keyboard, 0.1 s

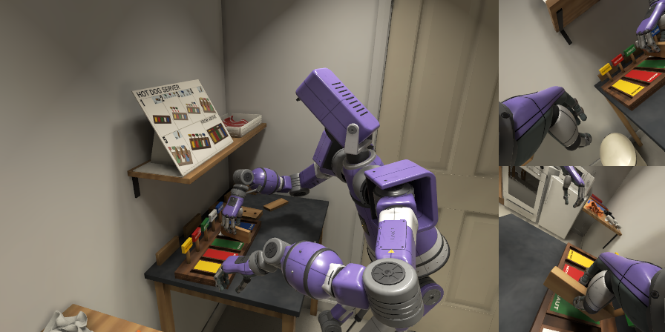R -73 693 1137, 0 100 -1, -50 0 -87, 11, tips 15 31 124, 21 57 126, 4 57 125, -12 56 122. L -63 650 758, -23 97 11, 88 26 -39, 25, tips 15 -27 124, 21 -67 125, 4 -67 126, -13 -67 122. Base. Camera 792, -1 34 94, 100 2 0

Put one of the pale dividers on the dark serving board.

R> a8 f1 s14 q2 x11
